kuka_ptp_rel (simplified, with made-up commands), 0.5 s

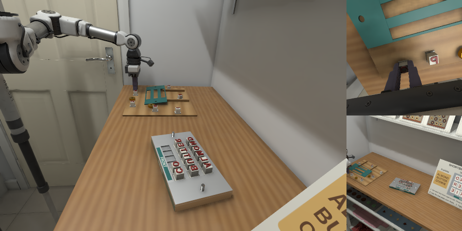R joints -89 103 96 110 80 80 -8, 630 266 28, 0 1 -100, -20 -98 -1, 17. Torso joints 629. Base. Camera 571 -640 329, 26 85 -45, 96 -26 5

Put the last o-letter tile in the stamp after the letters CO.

PTP_REL {A1 0.78, A2 3.61, A3 -4.92, A4 1.87, A5 -4.74, A6 2.84, A7 -1.63}
GRIP(0.0)
